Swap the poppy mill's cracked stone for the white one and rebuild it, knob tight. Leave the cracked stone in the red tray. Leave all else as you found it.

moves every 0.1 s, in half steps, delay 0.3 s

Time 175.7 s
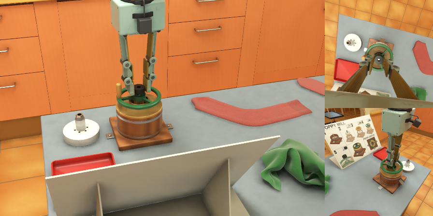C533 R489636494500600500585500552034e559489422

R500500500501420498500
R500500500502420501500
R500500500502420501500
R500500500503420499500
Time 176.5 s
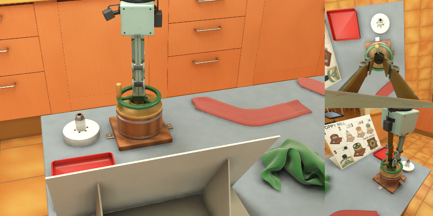C533 R489636494499600499480500598034e559488422

R500500500502420501500
R500500500502422501500
R500500500502422501500
R500500500502420501500
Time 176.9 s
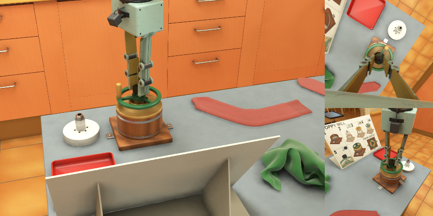C533 R489636494500600499427500569034e559489422

R500500500502420501500
R500500500501420503500
R500500500501420503500
R500500500501420503500
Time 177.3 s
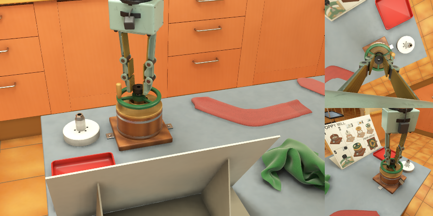C533 R489636494500600500401500516034e559489422

R500500500502426501500
R500500500500454500500
R500500500499484502500
hold
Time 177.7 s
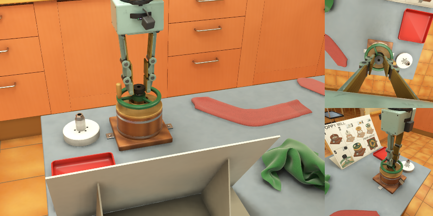C533 R489636494500600501409500458034e559488422

hold
R500500500500500500510
R500500500500500500508
hold
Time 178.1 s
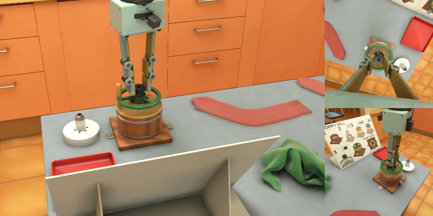C533 R489636494500600500413500451034e559488422

hold
R500500500500506500500
R500500500500534500500
R500500500499564502500
